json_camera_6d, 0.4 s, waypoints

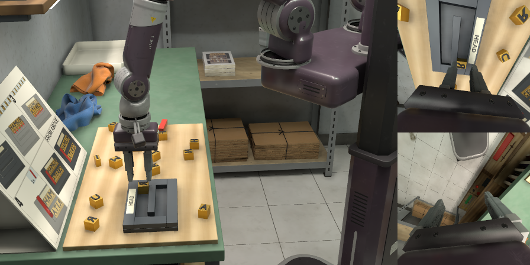R 243 -273 1625, 2 90 44, -73 32 -61, 94. L -137 96 1181, 2 90 44, -100 2 1, 32. Base. Camera 675, -2 -90 -44
{"right": {"position": [0.243, -0.273, 1.625], "rotation": [0.686, 0.305, -0.660, -0.727, 0.317, -0.609], "gripper": 0.094}, "left": {"position": [-0.137, 0.096, 1.181], "rotation": [0.004, 0.440, -0.898, -1.000, 0.024, 0.007], "gripper": 0.032}, "base": [0.000, 0.000, 0.000]}

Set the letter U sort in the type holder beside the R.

{"right": {"position": [0.242, -0.272, 1.625], "rotation": [0.686, 0.305, -0.660, -0.727, 0.316, -0.610], "gripper": 0.094}, "left": {"position": [-0.197, 0.102, 1.156], "rotation": [-0.446, 0.405, -0.798, -0.895, -0.174, 0.411], "gripper": 0.041}, "base": [0.000, 0.000, -0.001]}
